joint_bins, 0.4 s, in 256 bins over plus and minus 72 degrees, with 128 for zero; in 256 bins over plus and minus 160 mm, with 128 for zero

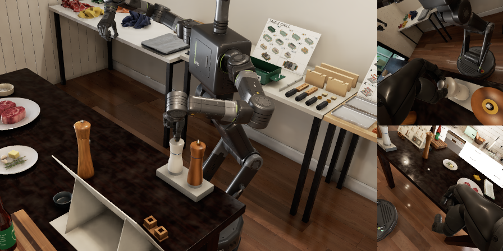R joints 86 86 -64 96 120 -84 -20, 373 -400 301, -16 19 -97, 76 64 0, 15, tips 17 26 107, 18 68 107, 6 44 74, -10 40 66, -21 39 60. L joints 73 74 -64 91 123 -101 -89, 358 376 199, 0 -1 -100, 37 93 -1, 17, tips 16 -31 124, 24 -63 125, 6 -62 125, -10 -43 56, -22 -42 51. Torso joints 385. Base. Camera 941 1566 1056, -40 -76 -52, -90 43 7

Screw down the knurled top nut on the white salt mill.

128 128 128 128 128 128 128 41 128 128 128 128 128 128 128 128 128 128 128 128 128 128 128 128 128 128 128 128 128 128 44 128 142 132 129 121 130 128 121 131 128 128 128 128 128 128 128 128 128 128
